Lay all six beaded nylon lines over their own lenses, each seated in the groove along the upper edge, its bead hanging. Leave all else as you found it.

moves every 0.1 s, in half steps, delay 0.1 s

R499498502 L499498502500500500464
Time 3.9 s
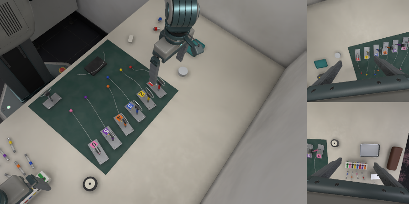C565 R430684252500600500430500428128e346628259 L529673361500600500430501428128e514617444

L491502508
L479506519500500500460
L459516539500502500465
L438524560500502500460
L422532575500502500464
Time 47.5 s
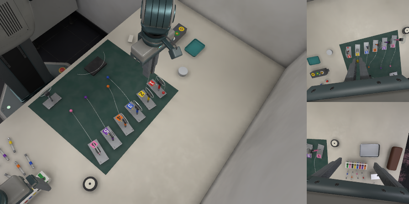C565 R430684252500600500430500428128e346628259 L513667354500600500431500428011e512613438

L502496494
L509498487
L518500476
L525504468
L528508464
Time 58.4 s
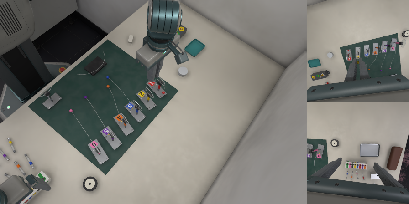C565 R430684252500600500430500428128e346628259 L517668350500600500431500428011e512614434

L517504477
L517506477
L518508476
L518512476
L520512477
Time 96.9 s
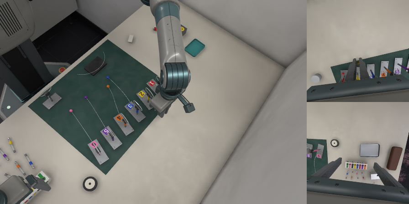C565 R430684252500600500430500428128e346628259 L529706333500600500431500428011e514633418

L486520520
L483520523
L482518524
L481516526
L482512524
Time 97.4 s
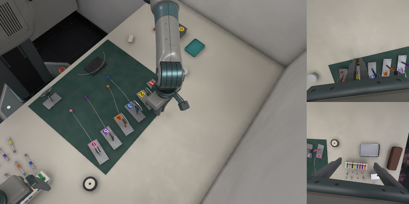C565 R430684252500600500430500428128e346628259 L526710338500600500431500428011e515635423

L483508523
hold
hold
hold
hold
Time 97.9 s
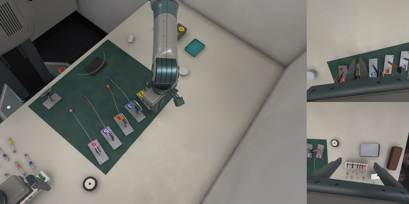C565 R430684252500600500430500428128e346628259 L524712341500600500431500428011e516635426

hold
L497498503
L497496503
hold
L499496502500500500510
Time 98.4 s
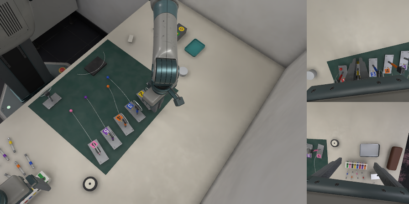C565 R430684252500600500430500428128e346628259 L524712341500600500431500428011e516635426

hold
hold
hold
L499496502
L499482502e497488492
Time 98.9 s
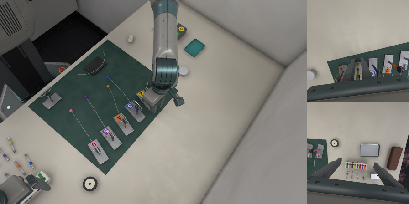C565 R430684252500600500430500428128e346628259 L524712341500600500431500428021e516635426

L499462502
L499432502
L495406503
L482392511
L465392525e490442518
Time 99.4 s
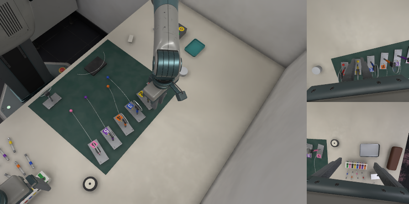C565 R430684252500600500430500428128e346628259 L523697341500600500431500428021e515628427

L437420546
L415450562
L402478574502498501500
L397492577
L394500578e503492555
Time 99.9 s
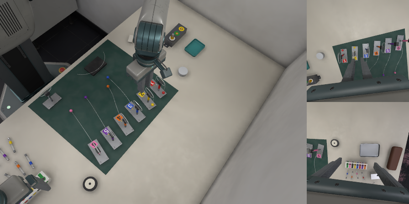C565 R430684252500600500430500428128e346628259 L508687352501600499431500427021e514621436

L391506578e501492551
L391516578e500496543
L395528576502498504500e501504535
L401546573
L410562565
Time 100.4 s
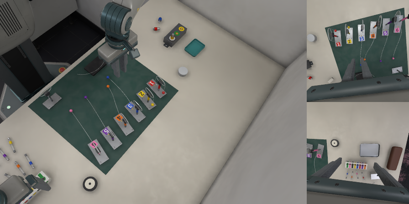C565 R430684252500600500430500428128e346628259 L484691369501600500432500427021e515620449

L426582552502498501500
L445592540
L465584525
L481564513
L492536506
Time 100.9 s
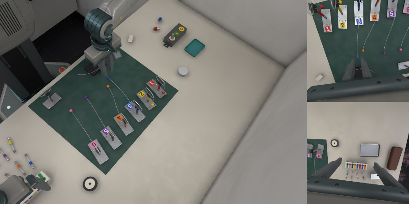C565 R430684252500600500430500428128e346628259 L474707377501600500433501426021e516626449

hold
hold
L499500502
hold
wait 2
L500510500
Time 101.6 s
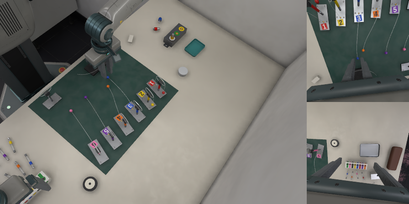C565 R430684252500600500430500428128e346628259 L473710377500600500433500426021e517629448

L500524500
L503534500e504514495
L502536501
L500528500
L499518502
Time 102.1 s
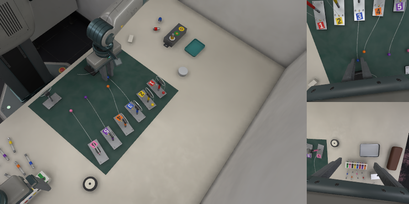C565 R430684252500600500430500428128e346628259 L474717377500600500433500426021e518632448

hold
hold
hold
L499498502500500500489
hold
hold
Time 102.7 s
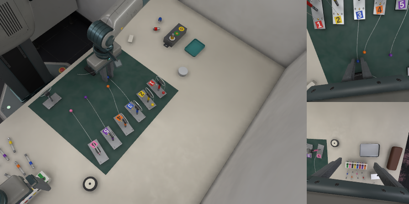C565 R430684252500600500430500428128e346628259 L474718377500600500433500426011e518633447

hold
L497496500
L498480499
L500458497
L502424494500498500500
L506396487
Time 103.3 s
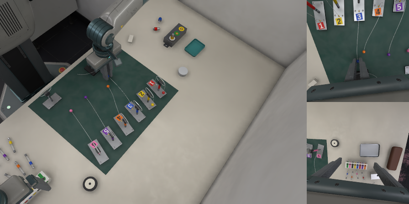C565 R430684252500600500430500428128e346628259 L474714377500600500433500426011e518631448

L511378475500496500500
L518372463e484434488
L529376451e481436476
L539382439500498500500e482444469
L548394428500496500500e482454456
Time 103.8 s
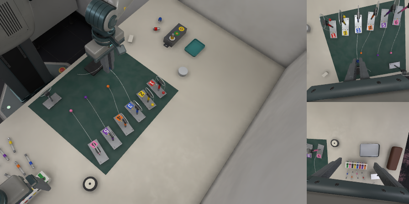C565 R430684252500600500430500428128e346628259 L479686368500600500434500425011e514616446

L558406420e483464446
L569420414e484472436
L573434412498498499500e485480432
L566452423
L556468438
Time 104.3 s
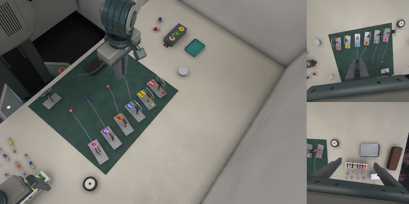C565 R430684252500600500430500428128e346628259 L492670352499600500436500423011e511611436

L539484457
L526492472
L517496483
L512496489
hold
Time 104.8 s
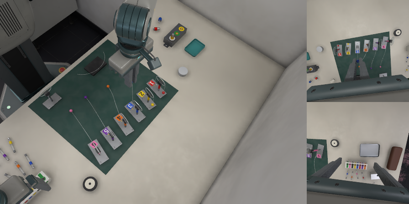C565 R430684252500600500430500428128e346628259 L499667343499600500436500423011e509610427

hold
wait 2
L499498502
L498498499
L500498497
L503498497
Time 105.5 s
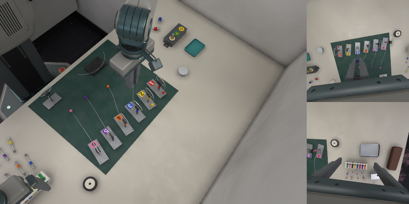C565 R430684252500600500430500428128e346628259 L500667342500600500436500423011e509610427

L504498495
L505498494
L505498494
L505498494
L507498492
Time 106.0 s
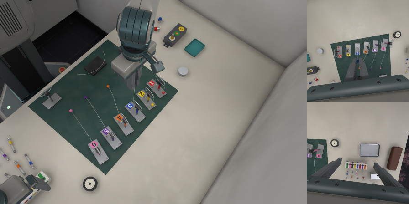C565 R430684252500600500430500428128e346628259 L501667341500600500436500423011e509610425

L507498492
L505498494
hold
hold
hold
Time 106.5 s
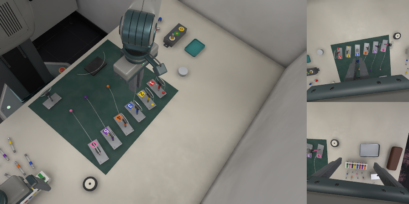C565 R430684252500600500430500428128e346628259 L502667340500600500436500423011e509611424

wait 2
L505498497
L512498489
L518498482
L521500476
L522502474e492504469
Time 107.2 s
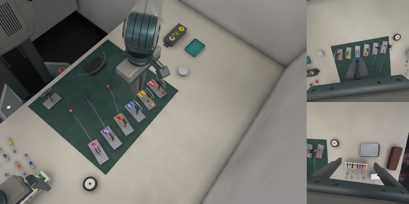C565 R430684252500600500430500428128e346628259 L505668337500600500436500423011e508611421

L525506474e492504467
L526508472
L529512472
L526514472
L525518474
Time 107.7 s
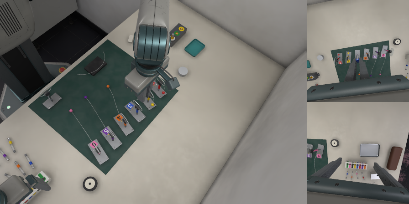C565 R430684252500600500430500428128e346628259 L510670331499600500436500423012e507612416

L524520476
L522522474
L522524477
L521528479
L518528482
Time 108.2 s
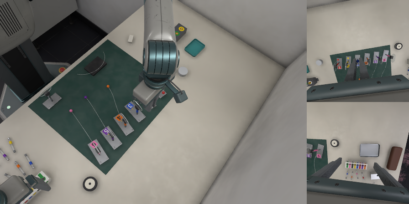C565 R430684252500600500430500428128e346628259 L516675325499600500436500423011e506617409

L516526482
L513524485498498499500
L509522489
L507514495
hold
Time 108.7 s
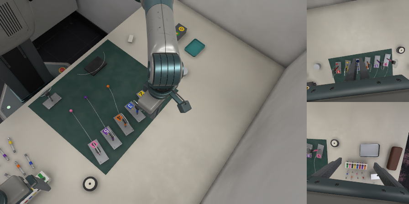C565 R430684252500600500430500428128e346628259 L518681322500600500436500423011e506620406

hold
L499498502
hold
hold
hold
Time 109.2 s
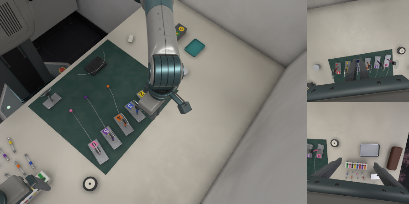C565 R430684252500600500430500428128e346628259 L519681321500600500436500423011e506621406

hold
hold
hold
hold
hold
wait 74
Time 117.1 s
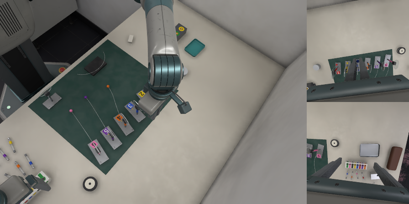C565 R430684252500600500430500428128e346628259 L519681321500600500436500423011e506621406

hold
hold
hold
hold
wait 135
L501506498
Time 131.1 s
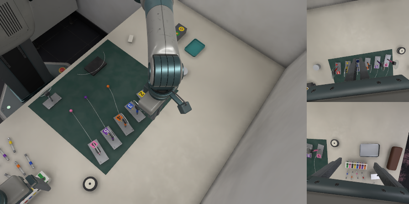C565 R430684252500600500430500428128e346628259 L519681321500600500436500423011e506621406

L504514495
L507524492e496512483
L509528492
L509532492
L508536494
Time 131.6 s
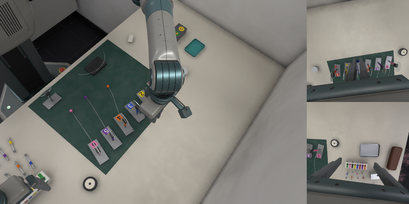C565 R430684252500600500430500428128e346628259 L520685320500600500436500423011e506622405

L505540497
L504542498
L503542500
L500542503
L496542507
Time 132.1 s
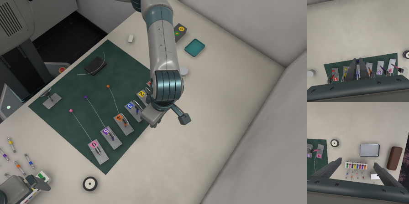C565 R430684252500600500430500428128e346628259 L521694319500600500436500423011e506627403

L493540508
L491540511
L488540514e506516505
L486538517
L483534520
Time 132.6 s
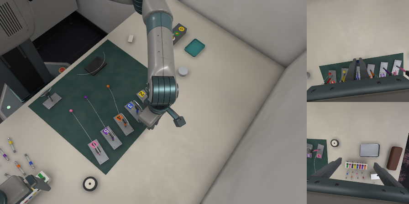C565 R430684252500600500430500428128e346628259 L519704321500600500436500423011e508631405

L480530523
L479528527
L477524527
L477518527
L479512524
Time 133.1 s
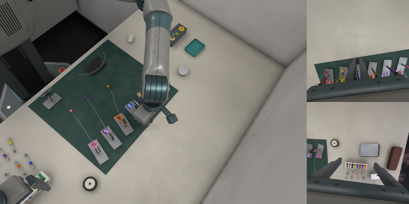C565 R430684252500600500430500428128e346628259 L515710325500600500436500423011e511633410

L482506521
L487502515
L492500509
hold
hold
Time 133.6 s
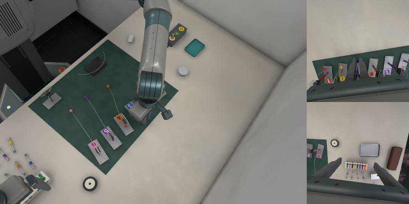C565 R430684252500600500430500428128e346628259 L513711329500600500436500423011e512634414

hold
hold
hold
L499498502500500500510
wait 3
L499494502
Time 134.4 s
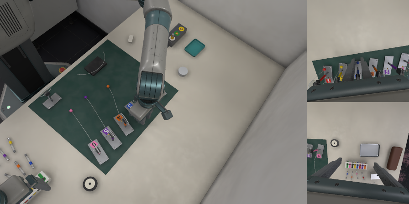C565 R430684252500600500430500428128e346628259 L513711328500600500436500423021e512634414

L499480502
L499460502
L499428502e493466496
L496402505e490452499
L480388520e491442513
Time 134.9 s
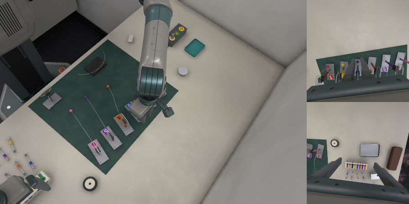C565 R430684252500600500430500428128e346628259 L513704328500600500436500423021e512631414

L462394538500502500500e494440532
L438424563500508500500
L421458583502516501500
L406484594502522501500
L404498597502524501500
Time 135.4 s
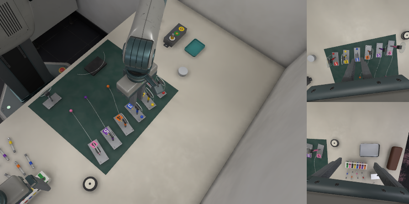C565 R430684252500600500430500428128e346628259 L500687341501600499431500428021e512619426

L404508597502524501500e510496562
L405520595502524501500
L409540591502522501500
L417562581503522503500
L434586565503524503500
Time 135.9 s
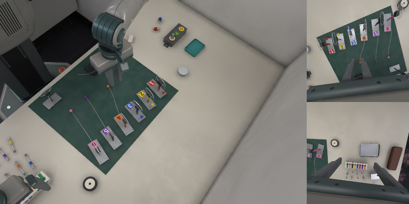C565 R430684252500600500430500428128e346628259 L481692360501600499420501441021e514620438

L454600547503522503500e515552507
L471590528500516503500e511548499
L484568515
L492540506
hold
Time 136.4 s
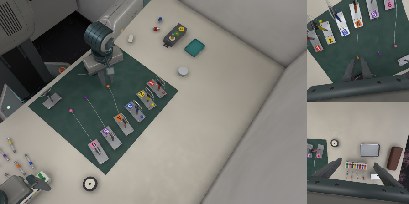C565 R430684252500600500430500428128e346628259 L475709366500600500414500449021e516628439

hold
hold
hold
L500512503
L502524501
L502534501
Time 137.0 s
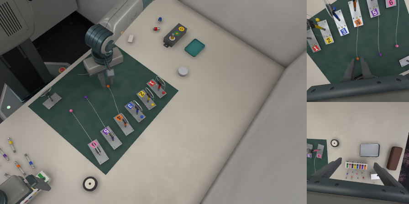C565 R430684252500600500430500428128e346628259 L474711366500600500414500449021e517630439

L500534500
L499528502
L499518502
hold
hold
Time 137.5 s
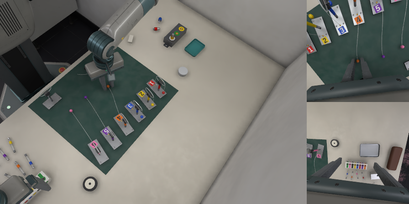C565 R430684252500600500430500428128e346628259 L475717366500600500414500449021e517634438

hold
L499498502500500500489
hold
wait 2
L499496502
L499480502
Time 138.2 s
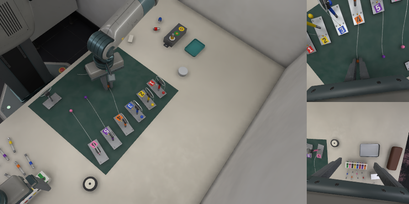C565 R430684252500600500430500428128e346628259 L475718366500600500414500449011e518634438

L498458499
L497424495500496500500
L491398489500490500500e485438493
L488378477500484500500
L487372463500482500500
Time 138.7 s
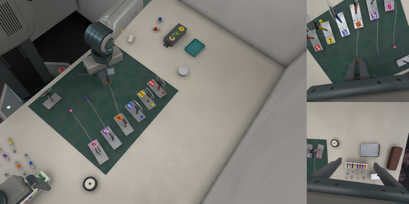C565 R430684252500600500430500428128e346628259 L474702364500600500416500445011e516625438

L494374445500482500500
L505382433500482500500
L519392419500482500500e470444440
L534404411501482498500e468452436
L550420405500484500500e469464431
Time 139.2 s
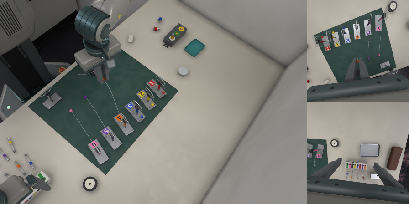C565 R430684252500600500430500428128e346628259 L475679352500600500424500435011e511613431

L560434406500484500500
L558452418498488499500
L549468434
L535484453
L525492471
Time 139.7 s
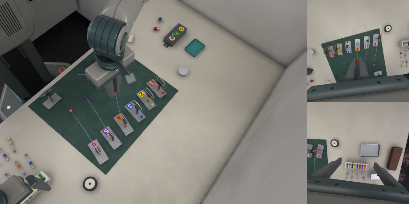C565 R430684252500600500430500428128e346628259 L487668333499600501430500429011e505608416

L516496482
L509498489
hold
L501498498
hold
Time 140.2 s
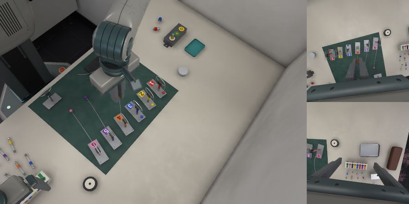C565 R430684252500600500430500428128e346628259 L489667330500600500430500429011e504609413

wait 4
L499498504
hold
hold
L500498503
hold
hold
hold
L500498500
L501498498
L501498496
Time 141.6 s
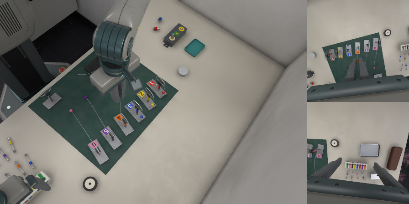C565 R430684252500600500430500428128e346628259 L489667330500600500430500429011e504609413

L504498495
L505498494
L505498494
L505498494
L507498492
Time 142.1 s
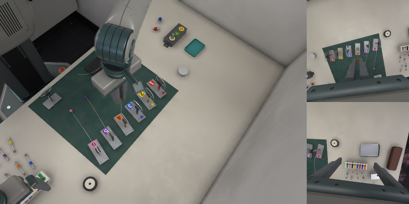C565 R430684252500600500430500428128e346628259 L490667328500600500430500429011e504609412

L508498491
hold
hold
hold
hold
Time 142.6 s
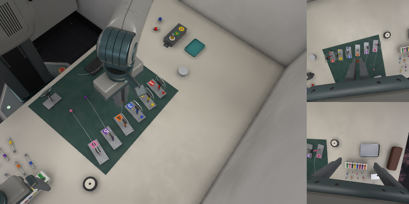C565 R430684252500600500430500428128e346628259 L492667326500600500430500429011e503609410

L504496495
L510496488
L517498480
L520498477
L521502473e488504468
L522504471
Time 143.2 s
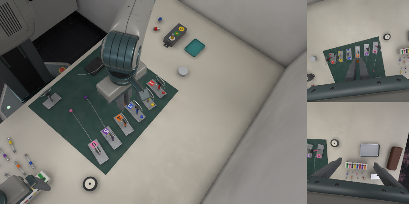C565 R430684252500600500430500428128e346628259 L495667323500600500430500429012e502610407

L523508470
L523512470
L525516471
L525518471
L522520471
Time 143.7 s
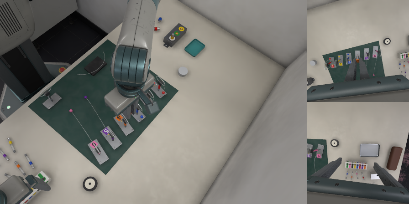C565 R430684252500600500430500428128e346628259 L499670317499600501430500429011e500612401

L521524473
L519526474
L520526477
L517528480498500499500
L514528483
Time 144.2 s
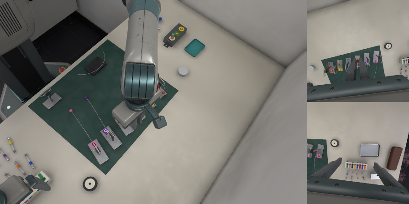C565 R430684252500600500430500428128e346628259 L504676310500600500430500429011e498617394

L512526486
L509522489498500499500
hold
hold
hold
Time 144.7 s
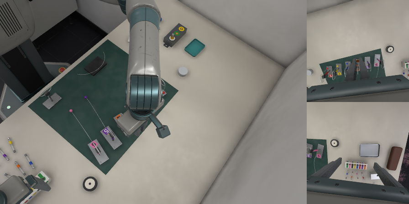C565 R430684252500600500430500428128e346628259 L506681307500600500430500429011e498620392

hold
L498492514
L495486527e508488518
L489480543e515482534
L483476557e521480547
